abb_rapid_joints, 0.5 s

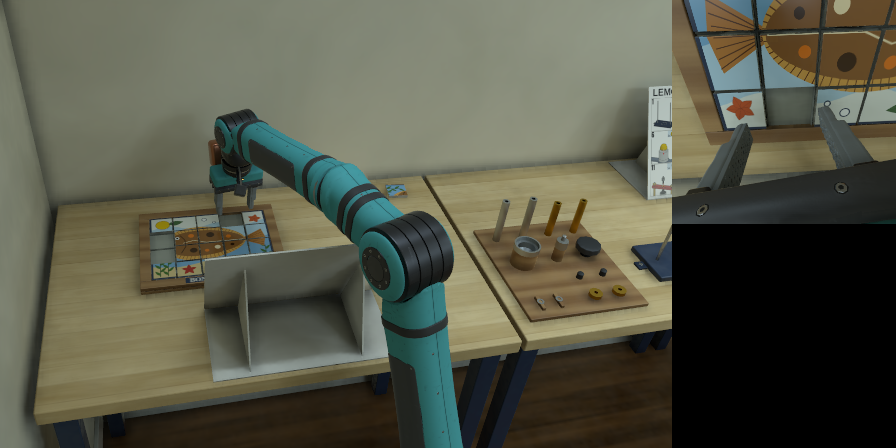R joints -31 17 85 -2 69 10, 749 411 62, 16 6 -98, -37 93 0, 65. Base. Camera -540 312 1010, 79 -9 -61, -6 -100 7
MoveAbsJ [-31.3,16.5,84.5,-1.8,68.8,10.0], vmax, fine, tool0;
g_MoveTo 64.7;
Set_base [0.0,0.0,0.0];

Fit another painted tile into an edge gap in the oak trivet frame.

MoveAbsJ [-18.0,15.1,86.4,5.2,70.2,-30.8], vmax, fine, tool0;
